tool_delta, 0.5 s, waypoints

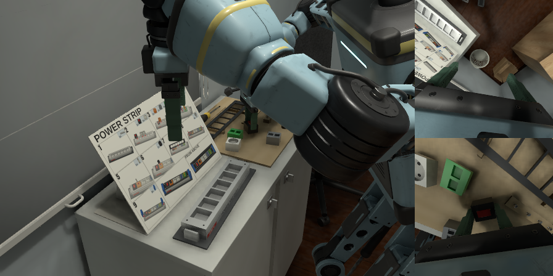R 144 707 1298, 0 100 1, -29 0 96, 45. L -56 294 574, 0 100 0, 1 0 -100, 110. Base. Camera 753, -1 51 86, 100 2 0

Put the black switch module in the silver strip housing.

R531460437500500500490 L500500500500500500500 B499500500
